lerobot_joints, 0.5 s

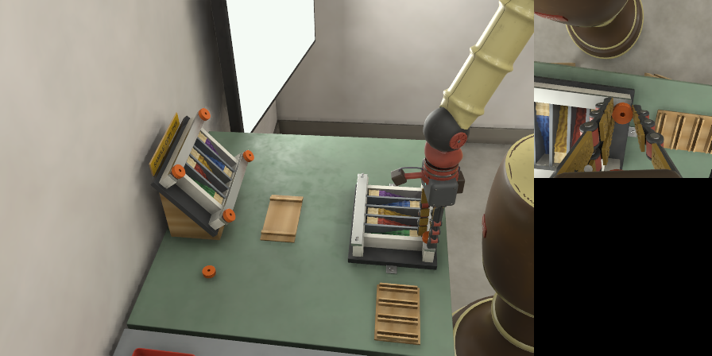R joints -30 -10 43 118 0 29 -161, 345 180 93, 1 0 -100, -18 98 0, 27. Torso joints 186. Base. Camera 451 1081 1022, 20 -73 -65, -98 -19 -8
{"j1.pos": -29.6, "j2.pos": -9.5, "j3.pos": 42.8, "j4.pos": 117.6, "j5.pos": 0.0, "j6.pos": 28.6, "j7.pos": -161.0, "grip.pos": 21, "t1.pos": 186.1, "forward.pos": 0.0, "left.pos": 0.0, "turn_left.pos": 0.0}

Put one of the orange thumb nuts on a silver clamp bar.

{"j1.pos": -30.2, "j2.pos": -9.3, "j3.pos": 43.0, "j4.pos": 117.7, "j5.pos": -0.2, "j6.pos": 28.4, "j7.pos": -160.3, "grip.pos": 14, "t1.pos": 186.0, "forward.pos": 0.0, "left.pos": -0.1, "turn_left.pos": 0.0}
